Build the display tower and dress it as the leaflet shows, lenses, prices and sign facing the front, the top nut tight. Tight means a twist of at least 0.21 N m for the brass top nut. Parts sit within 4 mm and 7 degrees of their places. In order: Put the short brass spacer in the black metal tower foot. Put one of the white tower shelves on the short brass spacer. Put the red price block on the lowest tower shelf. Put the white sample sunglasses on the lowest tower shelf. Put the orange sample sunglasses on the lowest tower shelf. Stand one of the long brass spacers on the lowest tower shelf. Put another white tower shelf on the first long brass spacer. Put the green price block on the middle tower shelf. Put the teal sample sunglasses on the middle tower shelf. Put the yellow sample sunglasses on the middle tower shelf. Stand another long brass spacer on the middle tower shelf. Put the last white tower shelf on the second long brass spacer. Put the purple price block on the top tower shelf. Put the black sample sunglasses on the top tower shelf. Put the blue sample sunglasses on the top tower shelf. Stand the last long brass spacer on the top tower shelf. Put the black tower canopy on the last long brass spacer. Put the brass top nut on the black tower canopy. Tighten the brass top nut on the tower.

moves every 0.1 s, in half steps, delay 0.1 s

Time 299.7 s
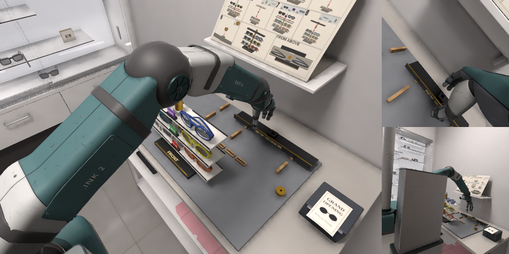C546 R559647399503600497569500572058t515510625i521583626m504583625e485549324

R549534507504514505500
R528518503503508503500
R515508501
R506504500502502499500
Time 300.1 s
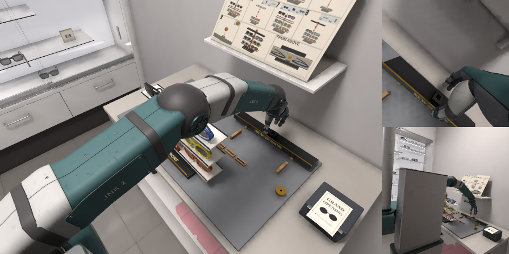C546 R570655400497600500577503564058t515510625i521583626m504583625e491567326

hold
R500500500
hold
hold
R502508499
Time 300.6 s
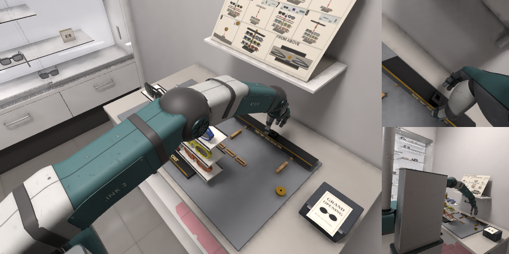C546 R571655400497600501577502563058t515510625i521583626m504583625e491568325

R504518501
R504532501
R502540499
R499536498
